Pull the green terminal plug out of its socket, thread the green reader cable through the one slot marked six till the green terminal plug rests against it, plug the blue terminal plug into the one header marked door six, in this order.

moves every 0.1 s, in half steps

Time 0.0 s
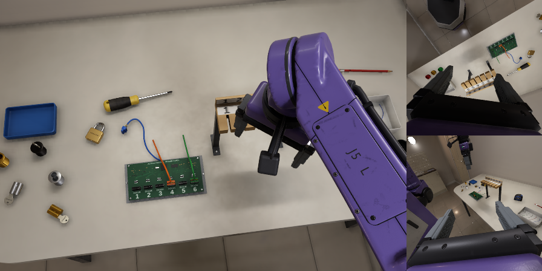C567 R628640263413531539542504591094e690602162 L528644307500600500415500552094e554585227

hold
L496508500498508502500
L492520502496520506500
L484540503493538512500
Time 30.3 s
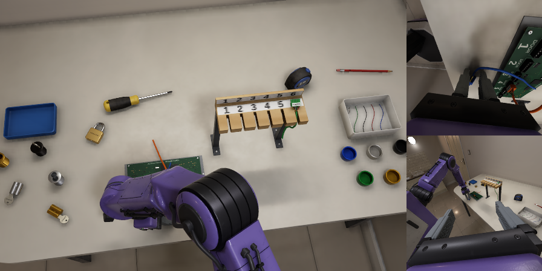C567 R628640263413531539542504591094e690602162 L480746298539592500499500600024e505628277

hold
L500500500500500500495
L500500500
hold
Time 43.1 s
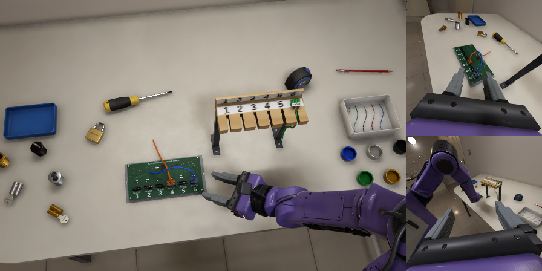C567 R628640263413531539542504591094e690602161 L506723312422551536542500591045e573619266

done
